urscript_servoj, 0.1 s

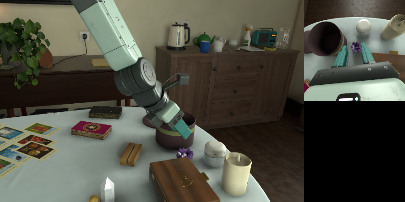R joints -13 56 -14 98 -45 -20 -135, 640 34 117, 62 15 -77, 24 -97 0, 40. Camera 371 -524 446, 29 88 -37, 95 -30 3
servoj([-0.2320, 0.9768, -0.2394, 1.7111, -0.7933, -0.3467, -2.3623])
rq_move(147)

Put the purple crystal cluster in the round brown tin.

servoj([-0.2785, 1.0458, -0.2786, 1.6654, -0.7162, -0.3298, -2.3605])
rq_move(90)
